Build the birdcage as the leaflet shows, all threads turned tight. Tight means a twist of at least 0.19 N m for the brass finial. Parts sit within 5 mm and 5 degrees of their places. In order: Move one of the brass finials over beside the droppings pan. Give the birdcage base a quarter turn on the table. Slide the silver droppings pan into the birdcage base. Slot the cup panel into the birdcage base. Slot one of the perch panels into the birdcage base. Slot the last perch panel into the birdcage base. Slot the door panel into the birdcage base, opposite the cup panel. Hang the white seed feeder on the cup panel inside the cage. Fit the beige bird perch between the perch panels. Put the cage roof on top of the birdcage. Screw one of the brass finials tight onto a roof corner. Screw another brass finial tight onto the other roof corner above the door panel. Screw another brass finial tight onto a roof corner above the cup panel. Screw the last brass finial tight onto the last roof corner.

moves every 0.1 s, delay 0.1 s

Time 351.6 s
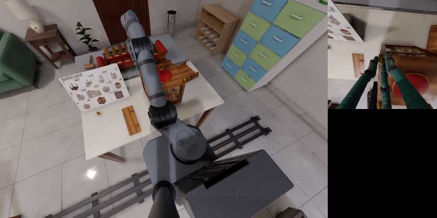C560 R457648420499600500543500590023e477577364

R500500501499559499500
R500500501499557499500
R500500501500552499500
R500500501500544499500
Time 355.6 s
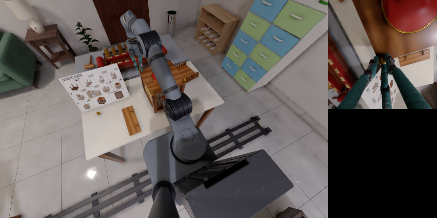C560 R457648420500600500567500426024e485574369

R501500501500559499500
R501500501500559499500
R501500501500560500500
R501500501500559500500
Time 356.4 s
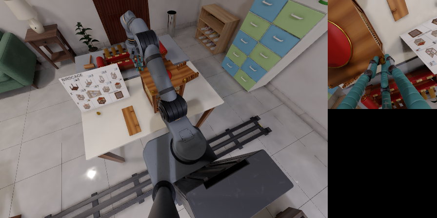C560 R457648420499600500415499448023e482572367

R502500501499559499500
R502500500500559499500
R502500500500559499500
R502500500500559499500
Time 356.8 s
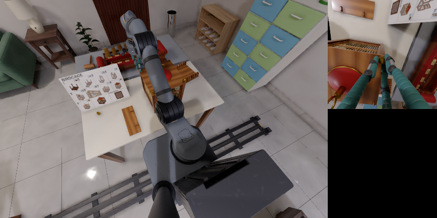C560 R457648420499600500406499533023e481573366

R502500500499559499500
R501500500499560499500
R501500500499559499500
R501500500500558499500
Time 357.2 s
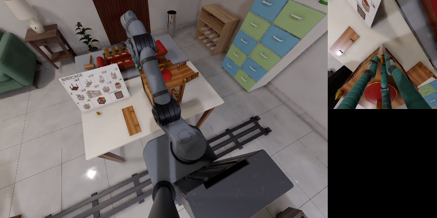C560 R457648420499600500466500594023e479574365

R501500500500559499500
R501500500499559499500e495511499
R501500500499559499500
R501500500499559499500
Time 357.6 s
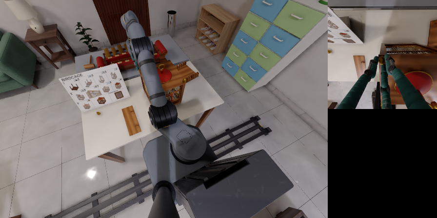C560 R457648420499600500550501587023e477577365

R500500500500560499500
R500500500499559499500
R500500500499552499500
R500500500499544499500
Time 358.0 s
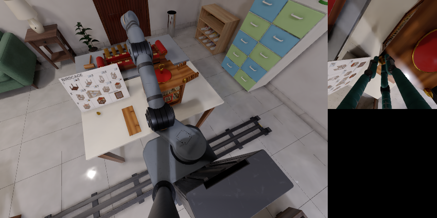C560 R457648420499600500599501517023e475581364

R500500500500526499500
R500500501500509499500
hold
R500500501500500500500
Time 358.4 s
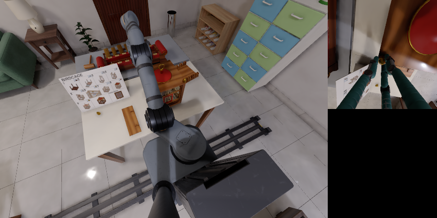C560 R457648420500600500599500485023e475583365

hold
hold
R500500501500482500510
R500500501500463500500
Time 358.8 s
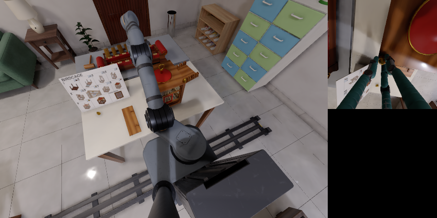C560 R457648420500600500599500487023e475583365

R500500501500451500500
R499500499500446501500e502493499
R500500499500444501500
R500500499500444500500
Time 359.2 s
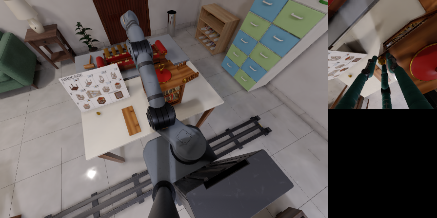C560 R457648420500600499582501557033e476580365

R500500500501444500500
R499500500500443501500
R499499500500444501500
R500500501500444501500
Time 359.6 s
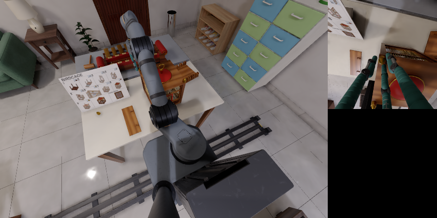C560 R457648420500600499511501599033e477576365

R500500500500444501500
R500500500500444500500
R500500500500444500500
R500500500500445501500
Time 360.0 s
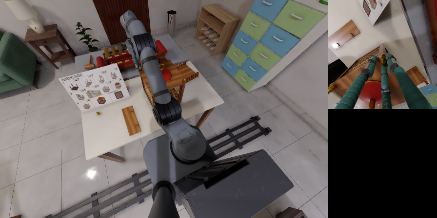C560 R457648420500600500433501575033e479574366

R501500500500445501500
R501499500500444501500
R500500500500443501500
R499500500500443501500
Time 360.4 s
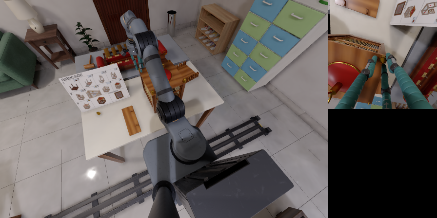C560 R457648420500600500400500501033e481573367

R500500500500444500500
R500500500500446500500
R500500500500450500500
R500500500500461501480
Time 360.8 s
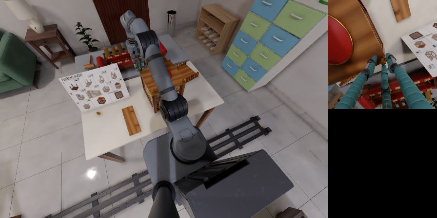C560 R457648420500600500432500427033e483573367

R500500500500492500500
R500500500500525500500
R500500500500545500500
R500500500500553500500
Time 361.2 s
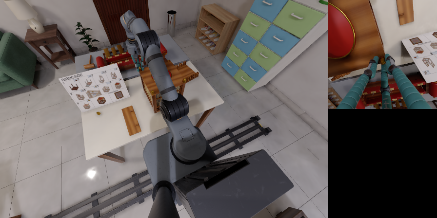C560 R457648420500600500430500429024e483573368

R500500501499555500500
R500500501499555500500
R500500501500556499500
R501500501500556499500
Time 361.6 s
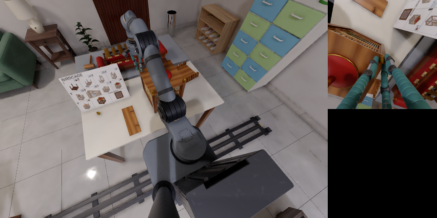C560 R457648420499600499400499503023e482573367

R501500501500556499500
R501500501500555499500
R501500501500555499500
R501500501500555499500e492507497
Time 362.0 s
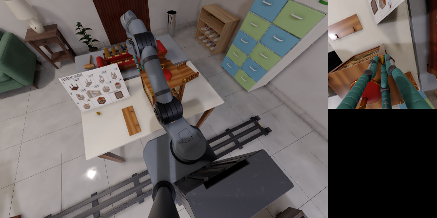C560 R457648420499600500435500576023e480573366

R501500501500555499500
R501500501500555499500
R501500501499556499500
R501500500500491500500
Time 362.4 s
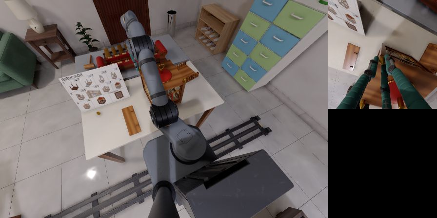C560 R457648420499600500510500600023e478575365

R501500500
hold
hold
hold
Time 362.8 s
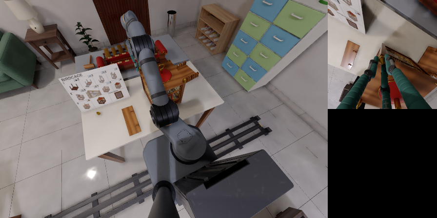C560 R457648420499600500493500600023e478575365

R500500501500499500516
hold
R499500500
hold
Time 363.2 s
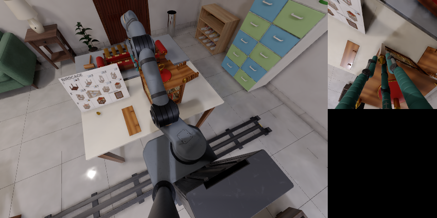C560 R457648420499600500492500600036e478575365

hold
R500495500
R500490500500500500506
R500482499
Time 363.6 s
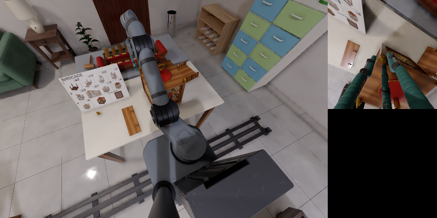C560 R457647420499600500492500600040e478575365

R497476497500498500500
R491478491500494500500
R485486485500490500500
R479499479500486500500
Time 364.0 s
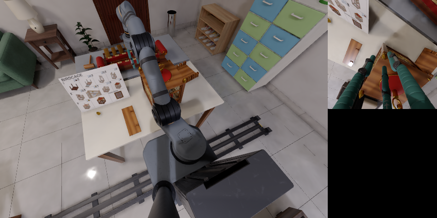C560 R455638417499600500486500599045e478573364

R476511477500482500500
R478526478500478499500
R481538481500475499500
R482549483500473500500
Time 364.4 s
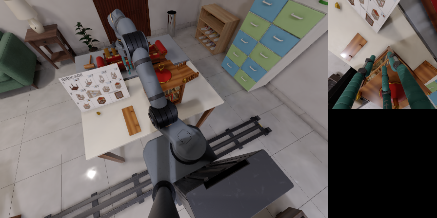C560 R445645408500600500458500591046e472568357

R484555485500473500500
R485557485500473500500
R487553487501475501500
R490539490501481501500
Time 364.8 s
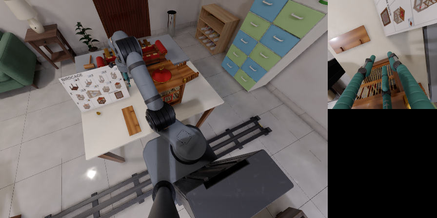C560 R438669401500600499425501566045e466572355

R494524494501488500500
R497511497
R499503499500499501500
R500499500500500501500
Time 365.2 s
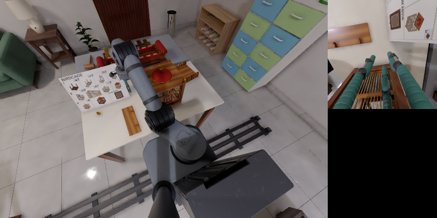C560 R436678399500600501416500554046e462576355

hold
R500500500
B500506500
B500516500
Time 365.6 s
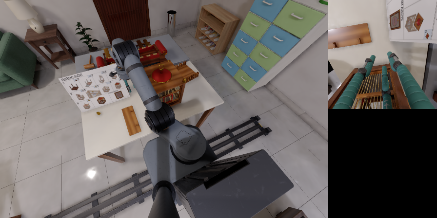C560 R436678399499600500416499554046e462576355

B500529500
B500540500
B500549500
B500555500
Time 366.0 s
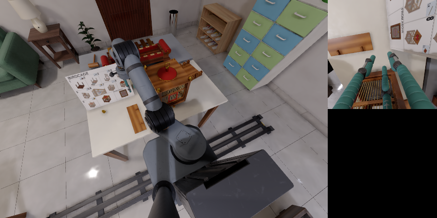C560 R435678399499600500416499554046e464576356

B500561500
R500500500 B500565500
B500566500
B500565500
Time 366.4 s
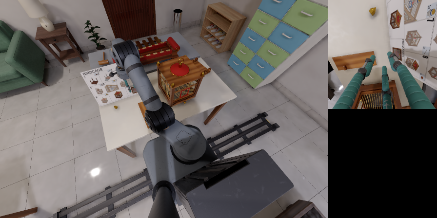C560 R436678399499600500416499554046e466576356

B500561500
B500556500
B500549500
B500540500
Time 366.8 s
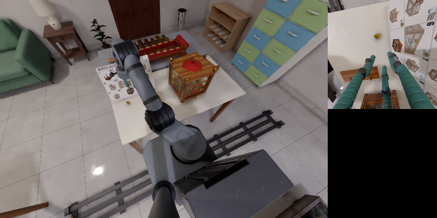C560 R436678399500600501416499554045e465576356

B500530500
B500519500
hold
hold
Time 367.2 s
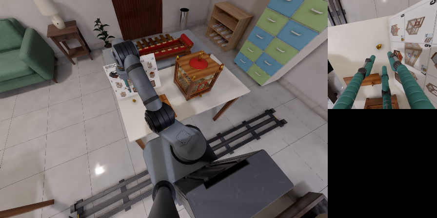C560 R436678399500600501416500554045e463576355

hold
hold
hold
hold
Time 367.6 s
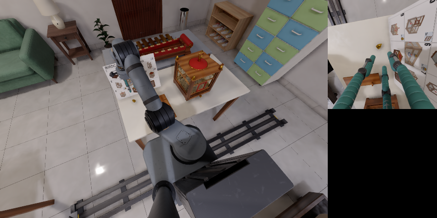C560 R436678399499600500416499554046e462576355

hold
hold
R499506499
R499514499
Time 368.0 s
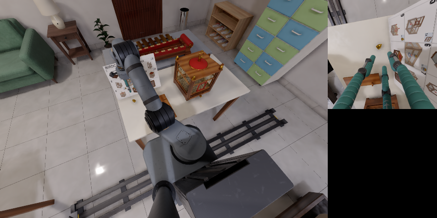C560 R436678399499600501416499554046e462576355

R498527498
R498538498
R497543497
R497541497
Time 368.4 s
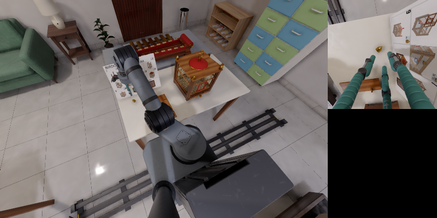C560 R435691398500600500416500554045e460582357

R498530498500500500500
R498518499
R499508500
hold
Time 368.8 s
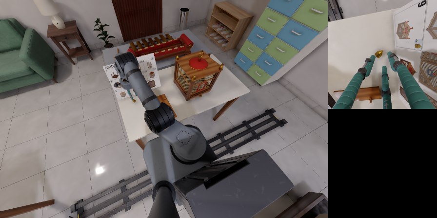C560 R434703397500600500416500554046e458591359

hold
R499502499
R498504498500499500500
R496507497500498500500
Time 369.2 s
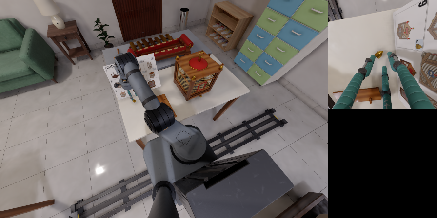C560 R434704397500600500416500554045e457592359

R494511497500497500500
R494514497500497500500
R496516498
R498516499
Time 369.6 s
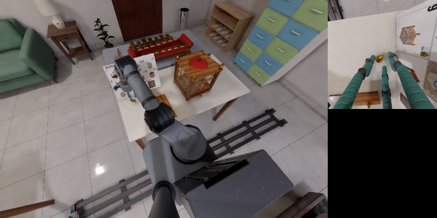C560 R432709396500600500414500551046e456595359

R499515499
R500511500
R500507500501499501500
hold
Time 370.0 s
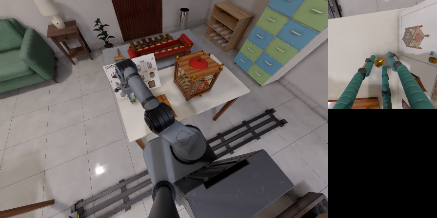C560 R431714396500600500414500551046e455600360

R500501499500500500500
R500500500
R500500500500500500481
hold
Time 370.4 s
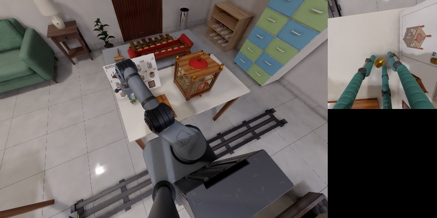C560 R431715396500600500414500550046e455601360

hold
hold
hold
hold
